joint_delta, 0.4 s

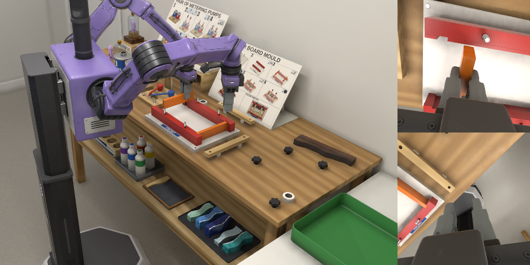R joints 169 42 16 105 -16 -95 74, 454 -331 262, 0 0 -100, -39 -92 0, 26. L joints 141 3 28 99 -10 -57 66, 493 90 103, 0 0 -100, 22 -97 0, 14. Torso joints 746. Base. Camera -268 -1490 958, 40 76 -51, 89 -45 4

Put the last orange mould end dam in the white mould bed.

R501501499501500500500500 L519535472542480521474486 B500500500
